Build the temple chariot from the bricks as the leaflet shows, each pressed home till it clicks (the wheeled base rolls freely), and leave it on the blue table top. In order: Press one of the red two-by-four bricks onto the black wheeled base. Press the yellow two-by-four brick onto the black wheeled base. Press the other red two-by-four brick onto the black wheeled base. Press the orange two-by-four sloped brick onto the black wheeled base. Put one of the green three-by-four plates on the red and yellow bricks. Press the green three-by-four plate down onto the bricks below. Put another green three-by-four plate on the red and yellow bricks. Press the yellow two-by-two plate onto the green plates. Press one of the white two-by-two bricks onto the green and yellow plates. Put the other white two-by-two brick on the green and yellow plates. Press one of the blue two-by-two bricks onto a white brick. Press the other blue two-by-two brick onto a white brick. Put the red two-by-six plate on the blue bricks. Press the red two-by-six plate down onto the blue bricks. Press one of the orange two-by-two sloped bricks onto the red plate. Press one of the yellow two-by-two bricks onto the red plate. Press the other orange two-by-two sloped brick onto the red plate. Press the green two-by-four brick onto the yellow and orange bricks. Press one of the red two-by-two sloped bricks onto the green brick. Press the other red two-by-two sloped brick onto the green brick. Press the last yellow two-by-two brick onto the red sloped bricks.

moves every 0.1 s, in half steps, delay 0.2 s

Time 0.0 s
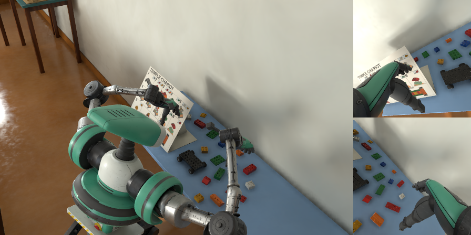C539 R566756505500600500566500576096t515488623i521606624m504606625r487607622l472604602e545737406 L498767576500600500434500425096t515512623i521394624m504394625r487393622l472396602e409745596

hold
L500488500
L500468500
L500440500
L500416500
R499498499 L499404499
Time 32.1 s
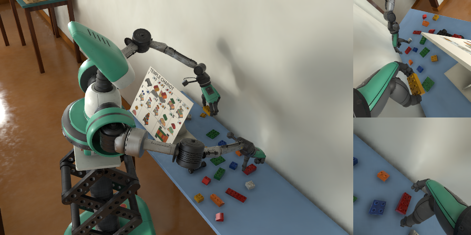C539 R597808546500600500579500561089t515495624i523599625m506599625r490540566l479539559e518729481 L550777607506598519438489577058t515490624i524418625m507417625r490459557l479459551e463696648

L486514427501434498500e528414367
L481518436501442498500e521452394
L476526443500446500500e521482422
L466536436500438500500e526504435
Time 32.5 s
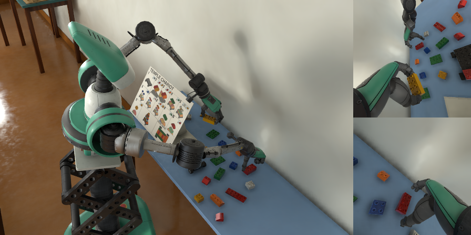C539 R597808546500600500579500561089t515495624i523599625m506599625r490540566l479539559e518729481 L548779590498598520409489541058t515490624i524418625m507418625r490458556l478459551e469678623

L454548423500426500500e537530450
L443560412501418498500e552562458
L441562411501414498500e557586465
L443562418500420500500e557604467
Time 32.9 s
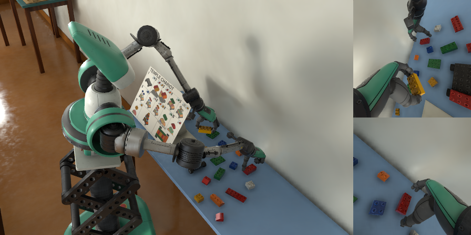C539 R597808546500600500579500561089t515495624i523599625m506599625r490540566l479539559e518729481 L540787577489598517401489497058t515490624i524418625m507417625r490458556l478459551e476683613

Re500500500 L447562429500430500500e548610468
L460556449500448500500e534598475
L475550470500468500500e521578487
L490530487500486500500e510548497
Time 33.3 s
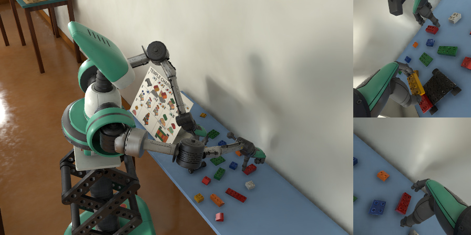C539 R597808546500600500579500561089t515495624i523599625m506599625r490540566l479539559e518729481 L528799560483598510415490448058t515490624i524418625m507418625r490458556l478459551e485704606

hold
hold
hold
hold
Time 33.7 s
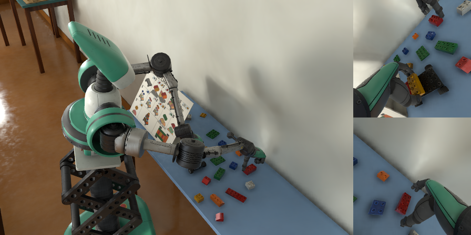C539 R597808546500600500579500561089t515495624i523599625m506599625r490540566l479539559e518729481 L526805558482598508421490440058t515490624i524418625m507418625r490458556l478459551e486710606

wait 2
L496504505
L493508508502502501500t503469495r500499499e501512509
L490510509503504499500e501518513
L491508507503504499500e501518513
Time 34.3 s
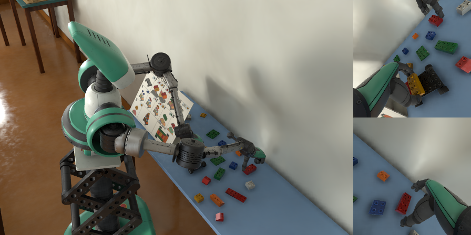C539 R597808546500600500579500561089t515495624i523599625m506599625r490540566l479539559e518729481 L526805558482598508421490440058t515490624i524418625m507418625r490458556l478459551e486710606

L493506506e501518513
L495504502502502501500e500516511
L497502501e500520511
L499502502e500516506
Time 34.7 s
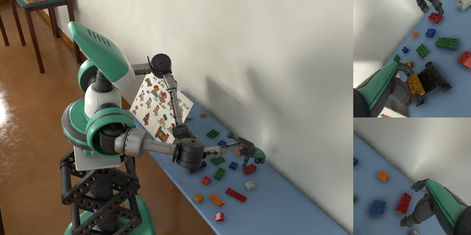C539 R597808546500600500579500561089t515495624i523599625m506599625r490540566l479539559e518729481 L525807560482598510419491442058t516491624i524418625m507418625r490457556l478459551e487714610

L499506502e500520511
L500504500e500516504
L496504498e500518504
L494504498e500518506
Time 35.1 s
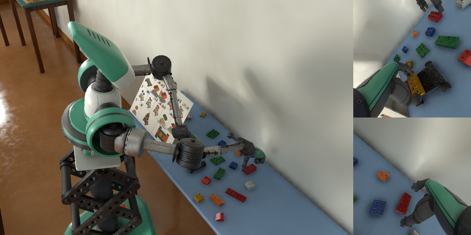C539 R597808546500600500579500561089t515495624i523599625m506599625r490540566l479539559e518729481 L525808560482598510419491442058t516491624i524418625m507418625r490457556l478459551e487718611

hold
L498508499
L500516500
L500522500e500526500
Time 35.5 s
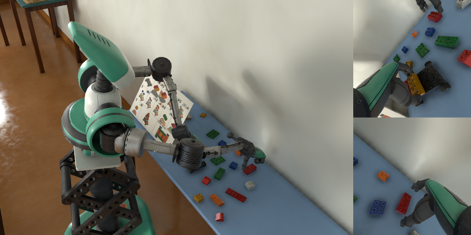C539 R597808546500600500579500561089t515495624i523599625m506599625r490540566l479539559e518729481 L524808560482598510419491442058t516491624i524418625m507418625r490457556l478459551e486720612

L497528501e498534504
L497532503e498534504
Lt502468494e498522504
L497516501
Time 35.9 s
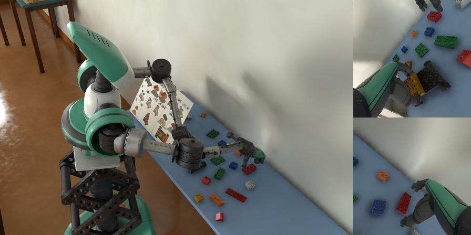C539 R597808546500600500579500561089t515495624i523599625m506599625r490540566l479539559e518729481 L525809559483598511419492442058t515492624i523419625m506419624r490457556l478459551e486724613

L497502501
L497494501
L497492501
hold
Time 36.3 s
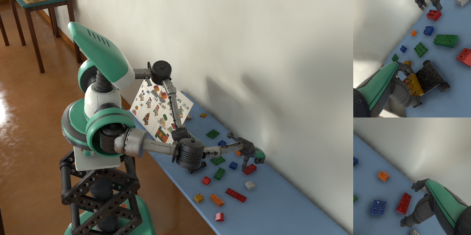C539 R597808546500600500579500561089t515495624i523599625m506599625r490540566l479539559e518729481 L525810559483598511419492442058t515492624i523419625m506419624r490457556l478459551e486725613

hold
hold
hold
R498520504t500501500i500499500m500499500 L500504500t502471496i499514499m499514497
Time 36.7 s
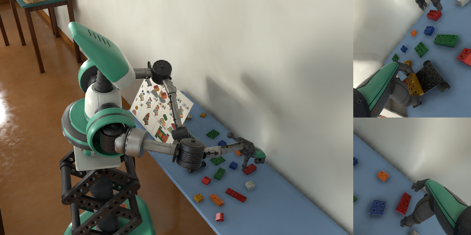C539 R597808546500600500579500561089t515495624i523599625m506599625r490540566l479539559e518729481 L524810560482598511419491442058t515491624i524418625m507418625r490457556l478459551e486724614

R500538506500498500500t500505500i500495500m500495500 L500508500t501487499i500506500m500507499
R498546506 L500504500t500501500i500499500m501500500
R500538504t500505500i500495500m500495500 L500496500m500499500
R500524500t500505500i500495500m500495500 L500478500t500501500i500498500m500498500
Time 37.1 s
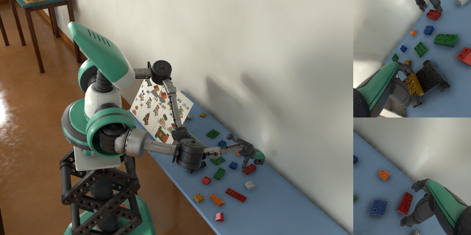C539 R597813547500600500579500562083t515498624i523596625m506596625r490540566l479539559e518733483 L524810559482598510419492442059t515492624i524418625m506418625r490457556l478459551e486725613

Rt500505500i500495500m500495500 L502456501t500501500i500498500m500498500
Rt500505500i500495500m500495500 L504430506499500497500t500503500i500496500m500496500e495458517
Rt500505500i500495500m500495500 L507414516499502497500t500506500i500493500m500493500r500502504l500500503e491446527
Rt500504500i500495500m500495500 L513402527497504497500t500504500l500501503
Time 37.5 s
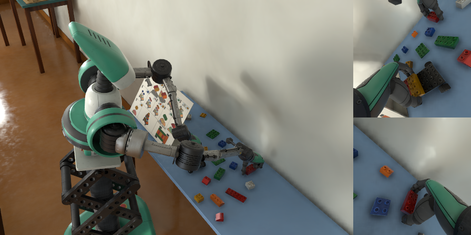C539 R597817547500600500579500562071t515504624i523590625m506590625r490540566l479539559e518735484 L525805560482598510419491442064t515495624i524416625m507416625r490457556l478459551e486721615

Rt500504500i500495500m500495500 L518398535495504496500t500501500r500502507l501502506
Rt500504500i501495500m500495500 L520392545494504493500r500500504l500501504
Rt500499500i501500500m500499500 L519390555495504491500r500500502l500500503e464444563
Rt501511500i500496500m500496499r500500499l500500499 L509392562495504491500r500500502l500500502e455444568
